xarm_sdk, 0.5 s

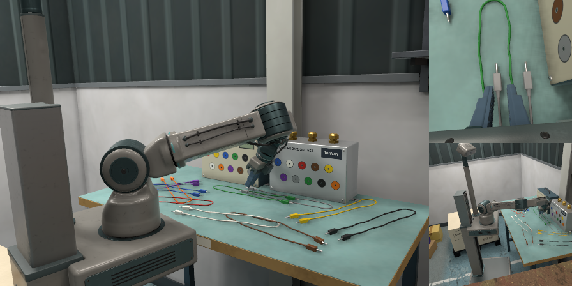R 633 148 44, -10 49 -86, 98 21 1, 16. Base. Camera -335 -818 450, 63 76 -18, 77 -64 -4
arm.set_servo_cartesian([632.7, 147.7, 43.5, 179.5, -30.2, 102.1])
arm.set_gripper_position(125)
base.move(0.0, 0.0, 0.0)

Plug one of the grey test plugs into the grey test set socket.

arm.set_servo_cartesian([629.7, 158.1, 14.8, 179.3, -30.3, 101.9])
arm.set_gripper_position(2)
base.move(0.0, 0.0, -0.1)
